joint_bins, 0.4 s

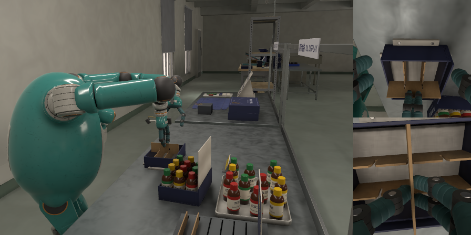R joints 99 31 -89 96 89 -72 28, 431 20 92, 9 3 -100, 54 84 7, 0, tips 0 -7 145, 12 7 146, -12 7 146. L joints 85 51 -71 68 -66 88 -1, 520 165 150, -22 -34 -92, 82 -58 1, 90, tips 0 54 146, 12 -53 147, -12 -53 147. Torso joints 485. Base. Camera 51 -1280 558, 31 92 -24, 94 -33 -2

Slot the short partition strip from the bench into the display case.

127 127 127 128 127 129 128 0 128 128 128 128 128 128 128 128 128 128 128 128 128 128 128 128 182 128 128 128 128 128 128 128 128 128 128 128 128 128
